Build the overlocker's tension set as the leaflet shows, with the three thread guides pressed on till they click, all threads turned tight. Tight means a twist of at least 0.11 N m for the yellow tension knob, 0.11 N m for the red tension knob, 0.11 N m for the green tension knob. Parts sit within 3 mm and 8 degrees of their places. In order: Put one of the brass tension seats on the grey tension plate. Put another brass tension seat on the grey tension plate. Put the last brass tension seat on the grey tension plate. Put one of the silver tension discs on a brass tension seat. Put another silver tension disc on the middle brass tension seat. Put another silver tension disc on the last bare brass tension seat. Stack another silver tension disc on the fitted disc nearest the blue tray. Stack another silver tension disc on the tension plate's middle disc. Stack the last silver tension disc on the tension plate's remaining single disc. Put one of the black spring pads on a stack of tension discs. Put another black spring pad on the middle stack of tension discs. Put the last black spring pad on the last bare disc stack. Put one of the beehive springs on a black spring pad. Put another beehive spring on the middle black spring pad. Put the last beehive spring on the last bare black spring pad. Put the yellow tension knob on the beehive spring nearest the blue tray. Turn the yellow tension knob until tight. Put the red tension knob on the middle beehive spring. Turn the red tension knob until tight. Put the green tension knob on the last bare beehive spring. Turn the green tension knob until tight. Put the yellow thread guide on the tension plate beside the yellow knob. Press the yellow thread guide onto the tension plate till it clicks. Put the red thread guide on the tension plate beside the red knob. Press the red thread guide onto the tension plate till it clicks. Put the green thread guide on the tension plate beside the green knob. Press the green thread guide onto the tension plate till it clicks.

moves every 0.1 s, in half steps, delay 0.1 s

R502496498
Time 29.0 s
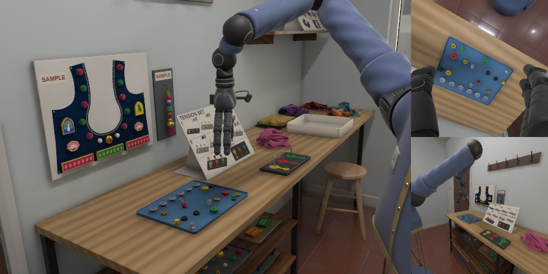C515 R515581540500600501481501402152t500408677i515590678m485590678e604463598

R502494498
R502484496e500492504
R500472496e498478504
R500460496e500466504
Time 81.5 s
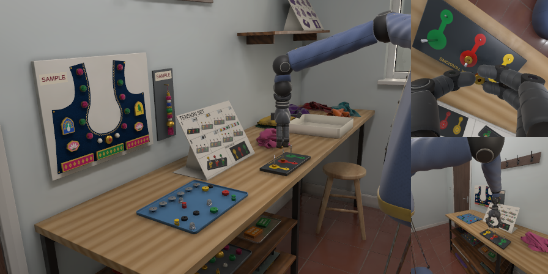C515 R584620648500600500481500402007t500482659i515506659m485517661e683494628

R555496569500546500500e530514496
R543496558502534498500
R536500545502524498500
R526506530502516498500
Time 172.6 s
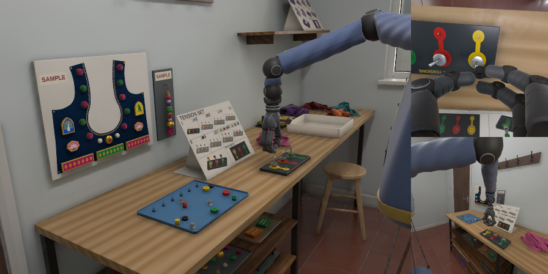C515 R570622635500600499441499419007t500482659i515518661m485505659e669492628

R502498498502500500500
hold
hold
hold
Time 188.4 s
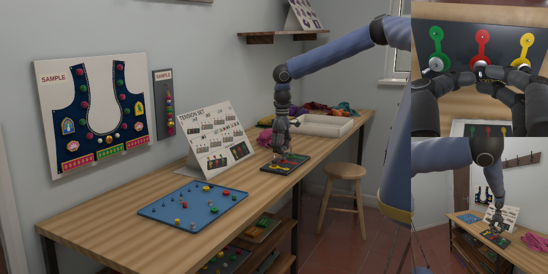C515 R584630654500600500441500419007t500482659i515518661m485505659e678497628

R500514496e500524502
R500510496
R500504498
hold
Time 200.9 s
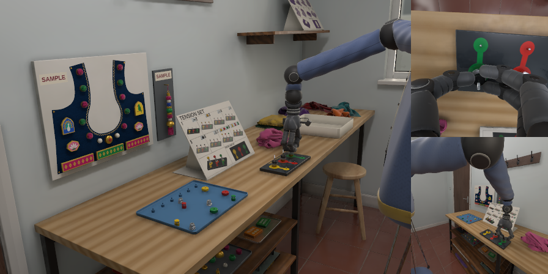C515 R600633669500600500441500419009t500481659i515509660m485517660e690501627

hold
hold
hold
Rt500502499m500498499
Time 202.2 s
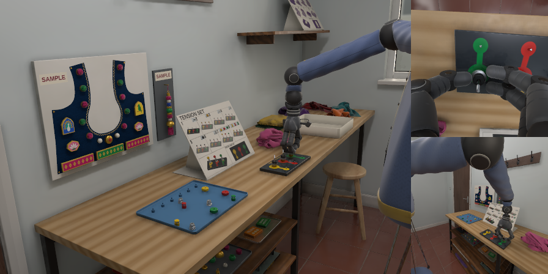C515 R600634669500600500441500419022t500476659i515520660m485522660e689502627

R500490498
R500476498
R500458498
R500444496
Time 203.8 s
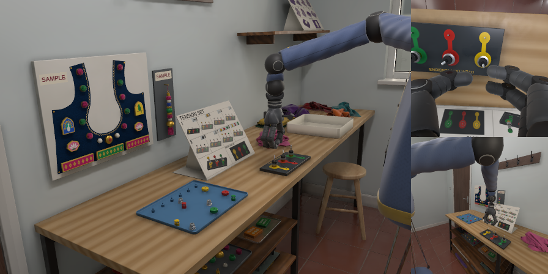C515 R570617635500600501441501419022t500477659i515521660m485522660e673494628

R430496418e426492498
R431496416498502500500
R433498416
R433496416
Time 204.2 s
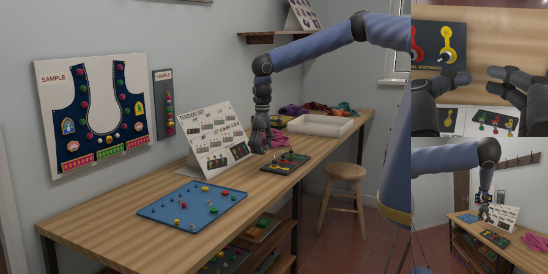C515 R555617618500600500440500420022t500477659i515521660m485522660e656493628

R433498416e419500489
R430496418
R430496418
R432498418e419506481
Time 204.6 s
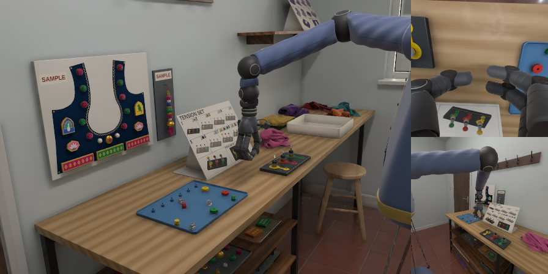C515 R539617600501600500440500420022t500477659i515521660m485522660e638492625

R430496418e416502477
R431496416e418506475
R431498416e416510471
R432502418e414512467
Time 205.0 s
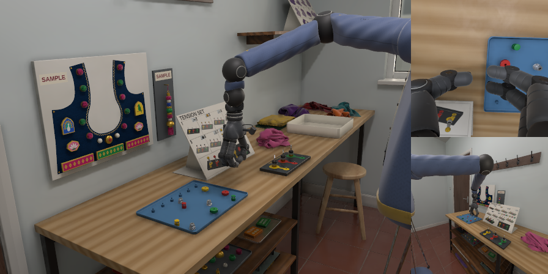C515 R524617582500600500440500420022t500477659i515521660m485522660e619493620

R432504418e417514465
R432508418e417516461
R434518420e417522457
R440528429e423528458
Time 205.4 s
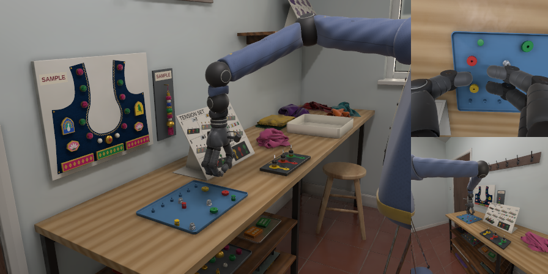C515 R509619564501600500440500420022t500477659i515521660m485522660e600495612

R453536442
R467542459
R482542474
R493532487
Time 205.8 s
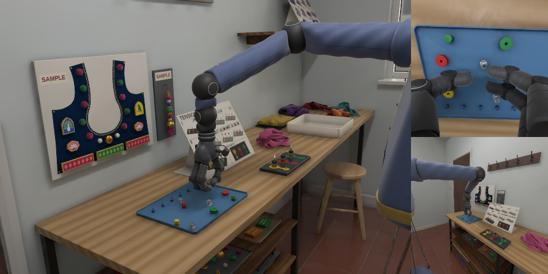C515 R499628553501600500440500420022t500477659i515521660m485522660e586501604

R498520494
hold
hold
hold
R498518496m500499500
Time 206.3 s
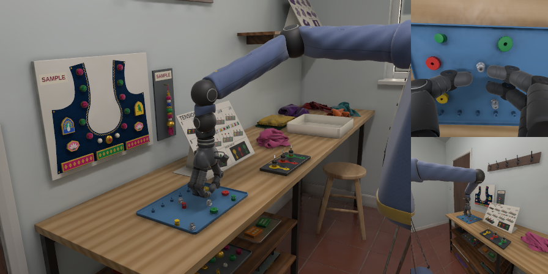C515 R498632552500600500440500420022t500477659i515521660m485522660e584505603

R494536496502502500500
R496540496e487526491
R498530498e492516495
R500514498e500516502
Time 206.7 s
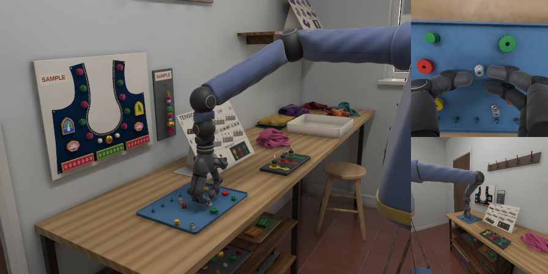C515 R498639552501600500439501421021t500477659i515521660m485521660e582508601

R502502498e502508504
hold
hold
hold
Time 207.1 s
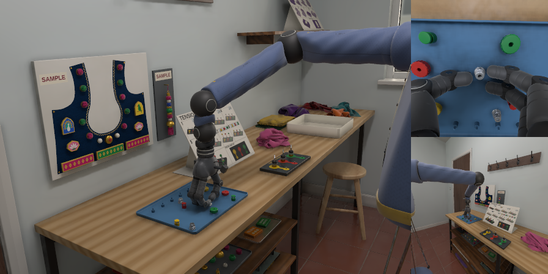C515 R498641552500600500439500421021t500477659i515521660m485521660e582509601

hold
Rt500505500i500496501m500495500
hold
Rt500505500i500495500m500495500
Rt500504500i500495500m500495500
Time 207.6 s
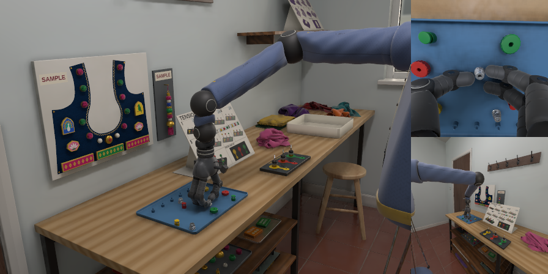C515 R498641552500600500439500421014t500481659i515518660m485517660e582510601

Rt500503500i500495500m500495500
Rt500499500i500499500m500495500
Ri500500499m500495500
Rm500495500
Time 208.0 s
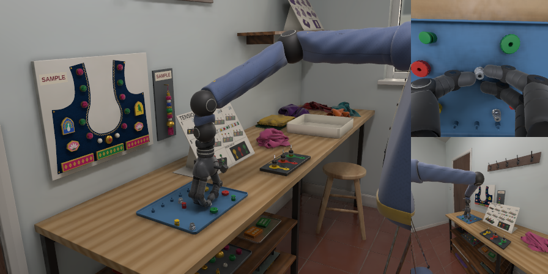C515 R498641552500600500439500421009t500482660i515516661m485512660e582509601

Rt500502499i500498499m500500499
Rt500504498i500496499m500500499
R500492498
R500480498
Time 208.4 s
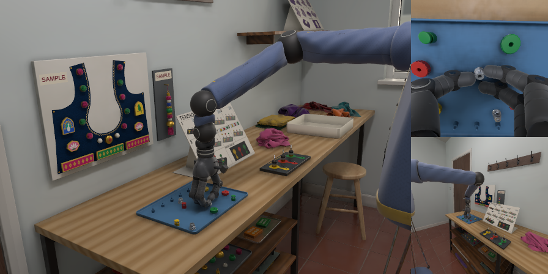C515 R498641552500600500439500421008t500483659i515516661m485509659e582510601

R500466498
R502452500i500495498
R509442509
R522434520e536460523
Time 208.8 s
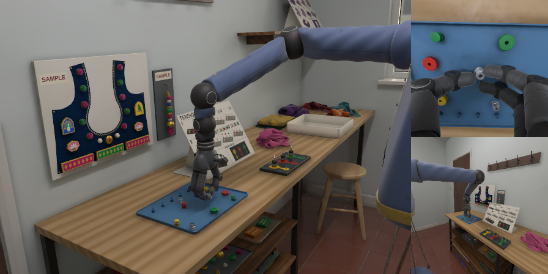C515 R498633553500600501439500421007t500483659i515516661m485509659e583506602

R539438541e550460530
R555452561e571466542
R566468574498498500500e584478547
R572484578e587492545
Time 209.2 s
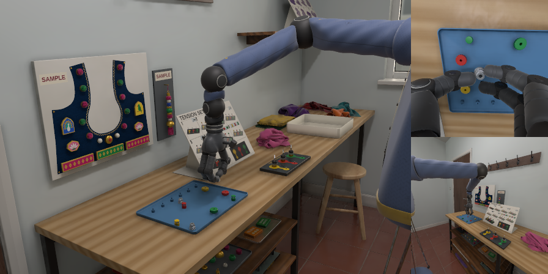C515 R508622564499600500439500420007t500483659i515516661m485509659e594497609

R572490578e587494541
R572494578e583496535
R572496578
R572496580
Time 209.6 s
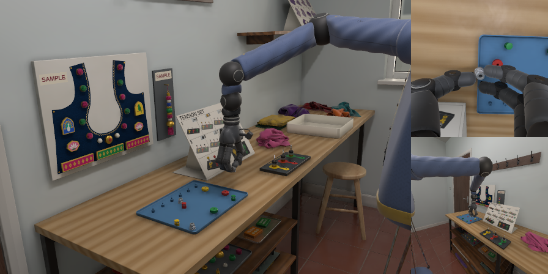C515 R524620582499600500440499420007t500483659i515516661m485509659e614494619

R572498580
R572498580e581498521
R572498580e583498519
R572496578e585504517
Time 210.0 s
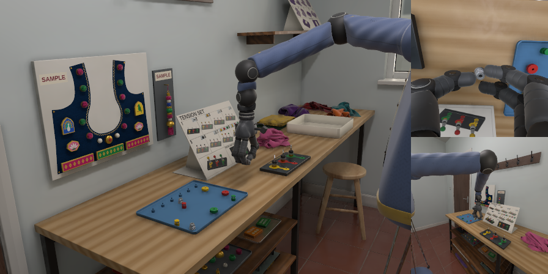C515 R540620600499600499440499420007t500483659i515516661m485509659e635494625

R574496580e583502513
R574496580e578500508
R570496578
R568498574502498498500
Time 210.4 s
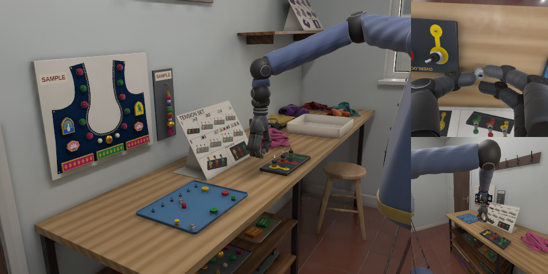C515 R556620619499600499440499420007t500483659i515516661m485509659e654494628

R561498567
R550498556
R537502539e532504501
R524506526i500495497e518500499
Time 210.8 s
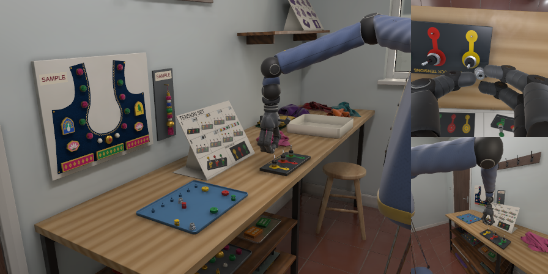C515 R568621633500600500441500419007t500483659i515516661m485509659e668496628

R513504513e508506501
Re504506500
hold
hold
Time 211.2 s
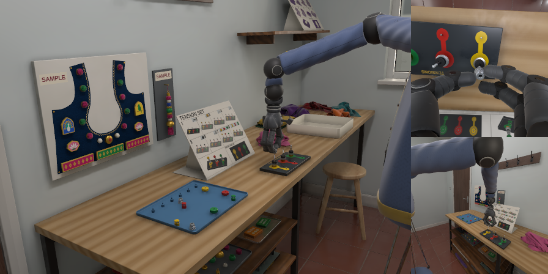C515 R571622636500600500441500419007t500483659i515516661m485509659e671495628

R500496498
R500500498e496494502
R500504500t500502500
R500506500
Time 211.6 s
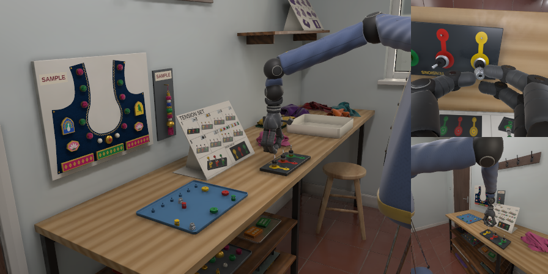C515 R571622636500600500441500419007t500483659i515516661m485509659e670495628

R502510498
R500504498
R500504498
R500508498
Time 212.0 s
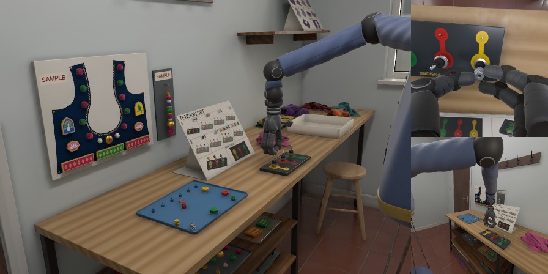C515 R571624636500600500441500419007t500482660i515516660m485509659e670495629

R500518498
R500522498
R500522498
R500518498
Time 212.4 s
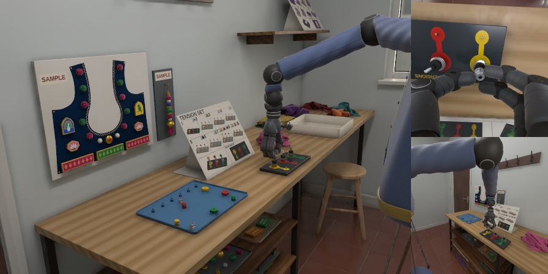C515 R571629636500600500441500419008t500483660i515516661m485509659e669497629

R500512498
R500504498
hold
hold
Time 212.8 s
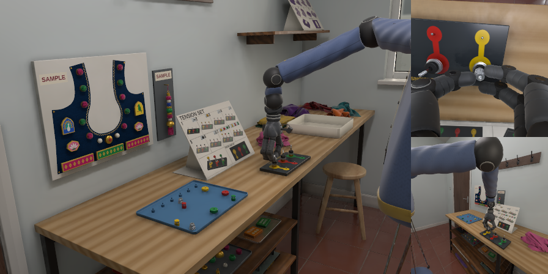C515 R571631636500600500441500419008t500483660i515516661m485509659e668499629

Rt500502499i500496498
Rt500501500i500499500
Rt500499500i500501500m500501500
Rt500497500i500502500m500503500
Rt500496500i500504500m500504500
Rt500495500i500505500m500505500
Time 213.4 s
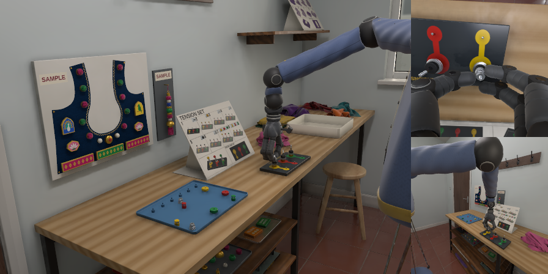C515 R571631636500600500441500419010t500482660i515518661m485510659e668499629

Rt500496499i500503499m500509500
Rt500498499
Rt500500499
Rm500502501
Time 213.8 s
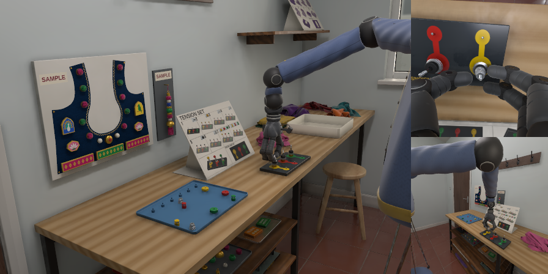C515 R571631636500600500441500419020t500477659i515521661m485517659e668499629

R500494496
R500482496
R500468498
R500454498
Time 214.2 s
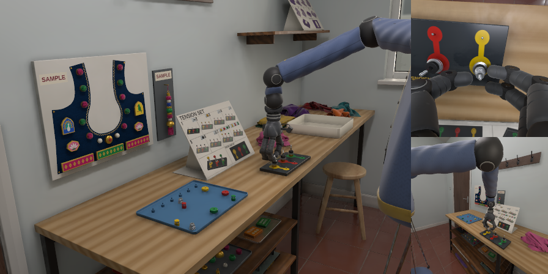C515 R571630636500600500441500419021t500477659i515521660m485521660e669498629

R497448494e504480498
R481456482e488482499
R464468469e468486499
R445478455e448492500
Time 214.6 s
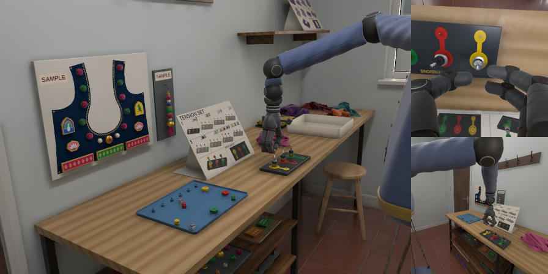C515 R569621635500600500441500419021t500477659i515521660m485521660e669494629

R432484444500498500500e432492496
R423490435e424498496
R419492431500498500500e416500493
R415494431e412502491
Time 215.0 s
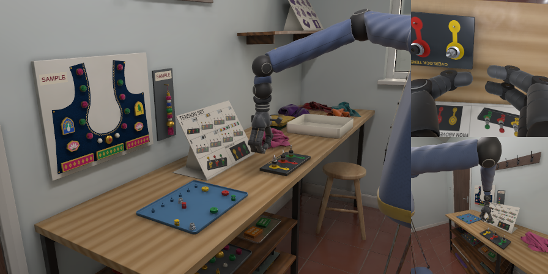C515 R555618624500600500441500419021t500477659i515521660m485521660e655492628

R415498431500498500500e411502487
R415498431e409502483
R416496429500496502500e413506481
R418496429e412506477
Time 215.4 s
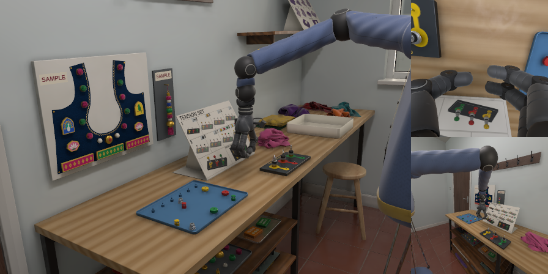C515 R536618609500600500442501418021t500477659i515521660m485521660e635491625

R417496431500498500500
R415496431500498500500
R415498431500496502500
R417498431e415508463
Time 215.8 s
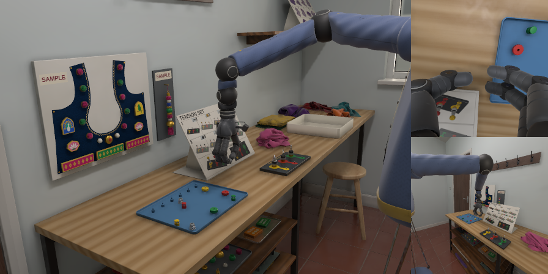C515 R518617594501600500444500417021t500477659i515521660m485521660e614492618

R415496431500498502500e411504457
R415496431500498500500e410510452
R417500431500498500500e414514451
R417506431500498502500e418518449
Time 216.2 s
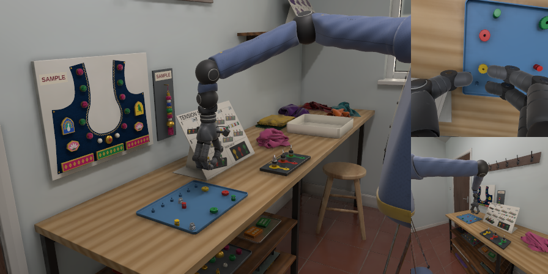C515 R499617579501600500446500416021t500477659i515521660m485521660e595493609

R419514431e418524445
R423522435502498502500e422526443
R430530442
R449540456500498502500
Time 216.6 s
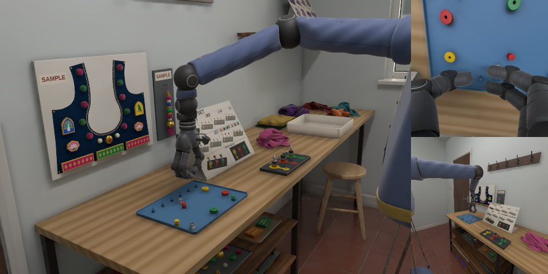C515 R481621565500600500447500415021t500477659i515521660m485521660e577496596

R466542471500498502500
R483536487
R495526494
R500512496
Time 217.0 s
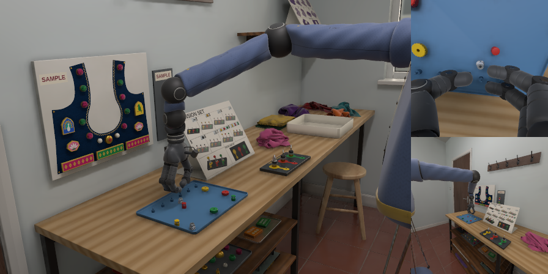C515 R472629558500600500448500415021t500477659i515522660m485521660e568504589

hold
hold
R500498498
hold
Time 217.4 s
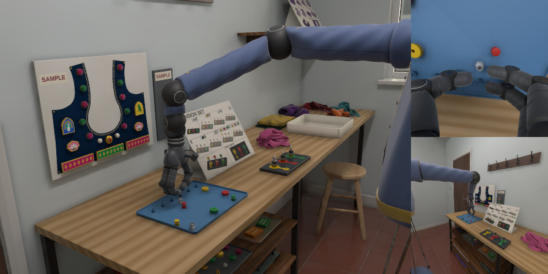C515 R472632558500600500448500415021t500477659i515522660m485521660e568505589

hold
hold
R502498498
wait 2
R500498498
hold
R500508498500496500500
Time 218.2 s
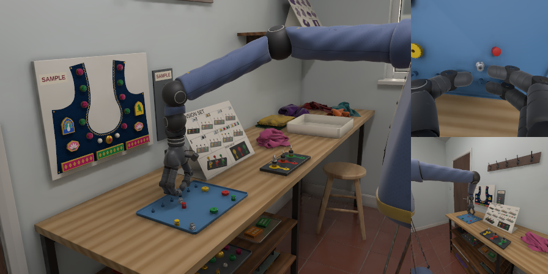C515 R472632558500600500448500415021t500477659i515522660m485521660e568505589

R500528496500488500500
R500538496500486500500
R498536498e487518489
R498522498e489512491
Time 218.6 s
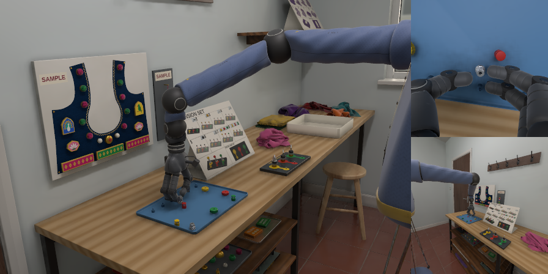C515 R472639558500600500454500411021t500477659i515522660m485521660e567508589

R500508496502500500500e495512494
hold
hold
R500492500
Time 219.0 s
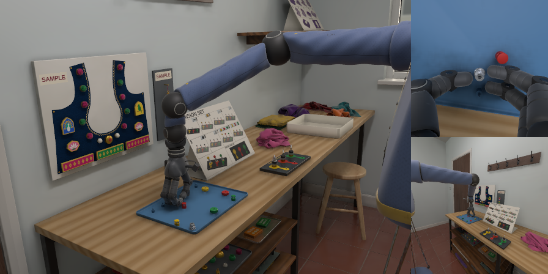C515 R472642558500600500454500411021t500477659i515522660m485521660e566510588

hold
Rt500505500i500496500m500495500
Ri500495500
Rt500505500i500495500m500495500
Rt500503500i500495500m500495500
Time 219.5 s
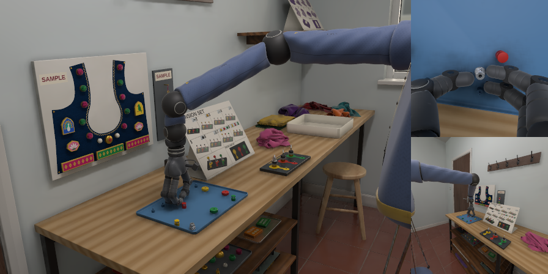C515 R472641558500600500454500411017t500480659i515520660m485518660e566509588

Rt500503500i500495500m500495500
Rt500498500i500500499m500495500
Ri500500499m500495499
Rt500500499i500499499m500498500
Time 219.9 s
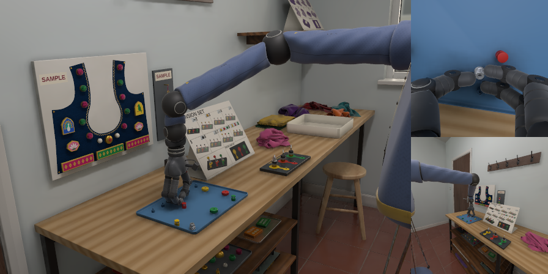C515 R472641558500600500454500411009t500482659i515516661m485513660e566509588

Rt500503498i500497499m500500499
Rt500504498m500500499
Rt500501500i500499500m500499500
Rt500503499i500498499m500498500
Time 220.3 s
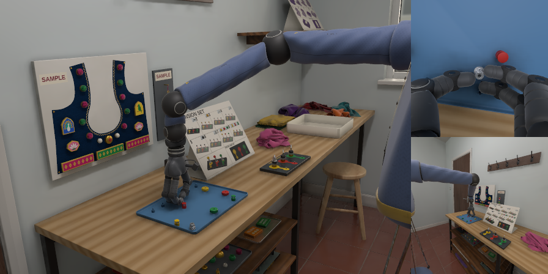C515 R472641558500600500454500411008t500482658i515516660m485510659e566509588

R500496498
R500486498i500497499
R500474498m500499500
R502458498
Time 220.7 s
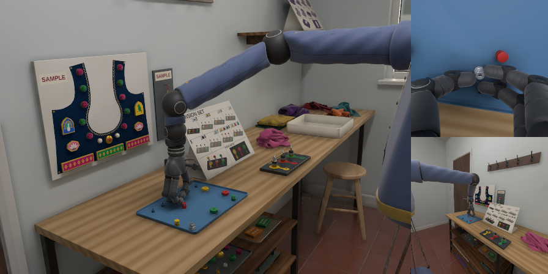C515 R472641558500600500454500411007t500483658i515516660m485508659e566509588

R506446500i500496498m500499500
R517436511500502500500
R534436527
R554444547e555462545
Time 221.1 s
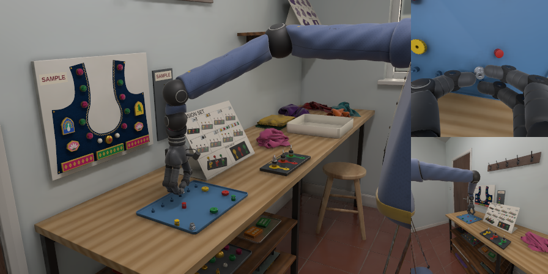C515 R474630560500600500454500411007t500483659i515516661m485507659e569502591

R571460558498502498500e566468552
R581474565498504498500e576482556
R583488567500504498500e578494555
R583494569500504498500e578498551
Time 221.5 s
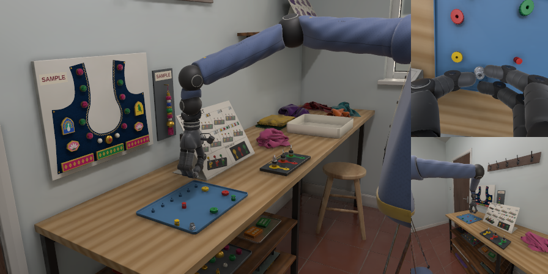C515 R488621572499600500452500412006t500483659i515516661m485507659e585495602

R583496569500504498500e578498547
R583498569e583498545
R583498567500504500500e583498541
R585498567e583498537
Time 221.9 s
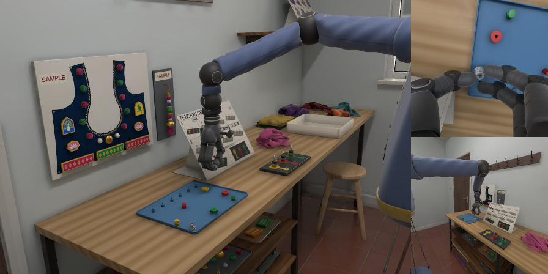C515 R506620588500600500450500413006t500483659i515516661m485507659e603493614

R585496569500504498500
R583496569500504498500
R583496569500504498500
R583498569500504498500e582498523
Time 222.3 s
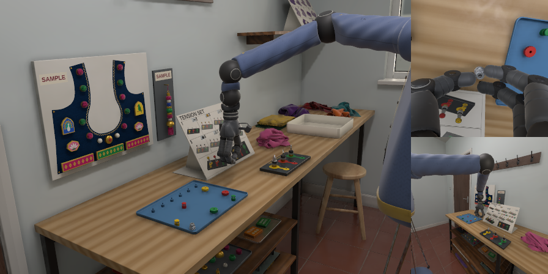C515 R525620604500600500447500415006t500483659i515516661m485507659e623493622

R583498567500504500500e581498519
R583496567502504500500e583502517
R585496569502504498500e583506515
R583496569500504498500e579504511
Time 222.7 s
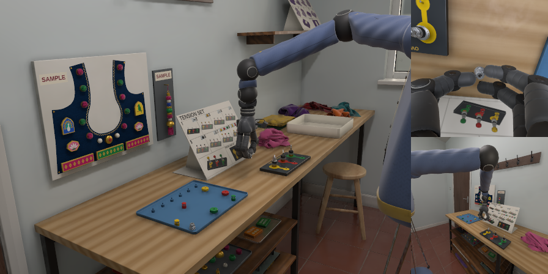C515 R543620619500600500445500417006t500483659i515516661m485507659e643492626

R583496569500504500500e582508509
R583496569500504500500e580510507
R583496567502504498500e574508504
R579498565502504498500e568504500
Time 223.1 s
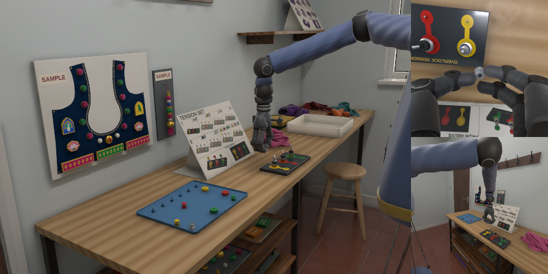C515 R562620635500600499442499418006t500483659i515516661m485507659e662493628

R573496560e560506499
R564498551e552506498
R551498542
R536506529500502498500
